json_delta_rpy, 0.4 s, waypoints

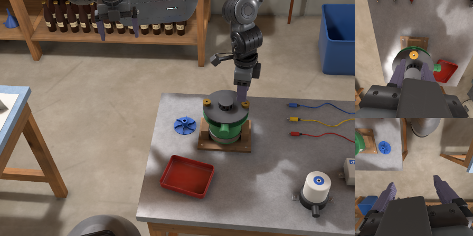R 299 -112 1158, 0 0 -100, 0 -100 0, 94. L 471 252 1018, 0 0 -100, 95 -33 0, 40. Base. Camera 1409 34 1973, -67 1 -74, 8 100 -6

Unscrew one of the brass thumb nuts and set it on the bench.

{"right": {"position": {"x": -0.1, "y": 0.0, "z": 0.1}}, "left": {"position": {"x": 1.2, "y": 10.6, "z": -40.4}, "rotation": {"roll": 0.0, "pitch": 0.0, "yaw": -12.3}}, "base": {"forward": 0.0, "left": 0.1, "turn_left": 0.0}}
